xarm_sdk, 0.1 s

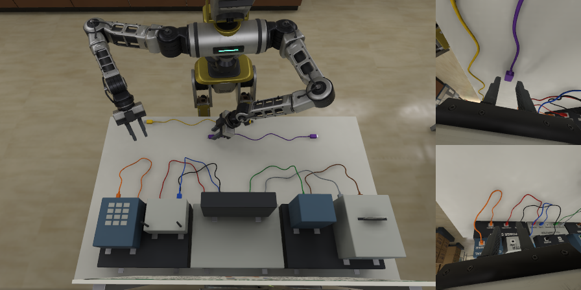R 359 -369 976, 56 20 -80, -35 94 0, 33. L 299 -73 837, -4 -57 -82, 100 -7 0, 33. Base. Camera 861 -89 1864, -44 2 -90, 8 100 -1
right.set_servo_cartesian([358.8, -369.3, 975.5, -179.6, 36.6, -159.5])
right.set_gripper_position(254)
left.set_servo_cartesian([298.5, -73.3, 836.8, 179.7, 34.9, 85.7])
left.set_gripper_position(254)
base.move(0.0, 0.0, 0.0)

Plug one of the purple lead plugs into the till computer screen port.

right.set_servo_cartesian([358.9, -369.4, 975.5, -179.7, 36.6, -159.5])
left.set_servo_cartesian([297.6, -79.1, 818.8, 179.6, 34.9, 86.5])
